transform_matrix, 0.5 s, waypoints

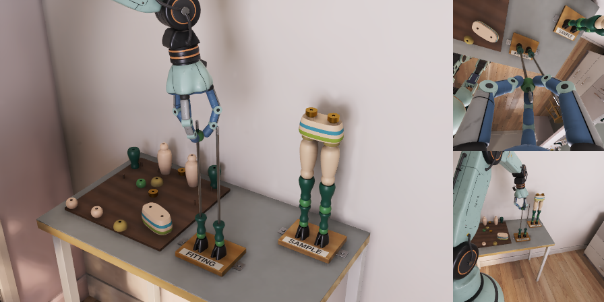R 464 -303 1048, -2 -19 -98, -3 -98 19, 20, tips 0 -18 146, 15 8 146, -17 10 146. Camera -302 -1070 1620, 65 58 -50, 66 -75 -1
matrix: 0.999 -0.035 -0.018 0.464 -0.037 -0.982 -0.187 -0.303 -0.011 0.187 -0.982 1.048; gripper: 0.020; thumb: 0.000 -0.018 0.146; index: 0.015 0.008 0.146; middle: -0.017 0.010 0.146

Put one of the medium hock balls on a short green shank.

matrix: 0.999 -0.033 -0.019 0.464 -0.038 -0.884 -0.466 -0.303 -0.001 0.466 -0.885 0.988; gripper: 0.000; thumb: 0.000 -0.008 0.141; index: 0.003 0.002 0.140; middle: -0.004 0.000 0.139
